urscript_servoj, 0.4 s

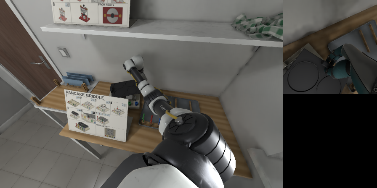R joints 41 33 60 15 -108 105, 493 -534 997, 26 38 -89, -50 -73 -46, 11, tips 15 36 125, 23 61 126, 5 61 125, -10 43 55, -22 41 51. Torso joints 452. Base. Head -49 46. Camera 46 -67 1555, 46 -52 -72, -75 -66 0
servoj([0.7242, 0.5807, 1.0548, 0.2671, -1.8802, 1.8364])
rq_move(227)
set_thumb([0.015, 0.036, 0.125])
set_index([0.023, 0.061, 0.126])
set_middle([0.005, 0.061, 0.125])
set_ring([-0.010, 0.043, 0.055])
set_little([-0.022, 0.041, 0.051])
set_torso([0.452])
set_base([0.000, 0.000, 0.0000])
set_head([-0.8498, 0.8003])

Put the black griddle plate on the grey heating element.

servoj([0.7986, 0.5300, 0.9148, 0.2349, -1.8375, 2.0676])
rq_move(255)
set_thumb([0.016, 0.067, 0.112])
set_index([0.020, 0.041, 0.118])
set_middle([0.006, 0.046, 0.118])
set_ring([-0.010, 0.044, 0.055])
set_little([-0.021, 0.041, 0.051])
